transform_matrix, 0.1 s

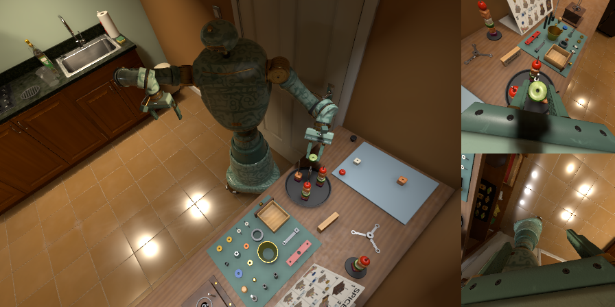R 365 -240 1280, 0 0 -100, 0 -100 0, 110. L 431 405 1081, 68 -21 -70, -30 -96 0, 35. Base. Camera 1042 301 1980, -55 -24 -80, -16 97 -19
right matrix: 1.000 -0.001 -0.004 0.365 -0.001 -1.000 0.000 -0.240 -0.004 0.000 -1.000 1.280; gripper: 0.110
left matrix: 0.670 -0.296 0.680 0.431 -0.211 -0.955 -0.208 0.405 0.711 -0.004 -0.703 1.081; gripper: 0.035
base: 0.000 0.000 0.000

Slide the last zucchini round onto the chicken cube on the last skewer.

right matrix: 1.000 -0.001 -0.004 0.365 -0.001 -1.000 0.001 -0.240 -0.004 -0.001 -1.000 1.280
left matrix: 0.650 -0.403 0.644 0.430 -0.282 -0.915 -0.287 0.360 0.705 0.005 -0.709 1.082; gripper: 0.034
